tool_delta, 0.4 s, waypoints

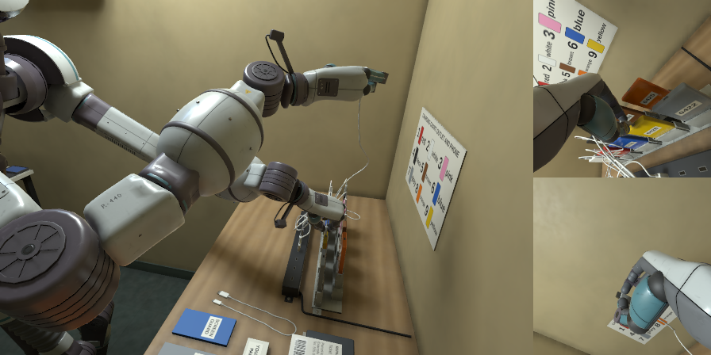R 223 90 717, 63 1 78, 78 1 -63, 2, tips 24 42 133, 27 73 135, 9 55 79. L 190 528 757, 19 86 47, -98 15 12, 0, tips 22 -45 153, 25 -66 155, 9 -55 78. Base. Camera 718, 1 44 90, 100 -2 0

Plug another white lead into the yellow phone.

R500500500500500500498t501508496i501492495m500500500 L498499505t502486496i502515495m500500501 B500500500
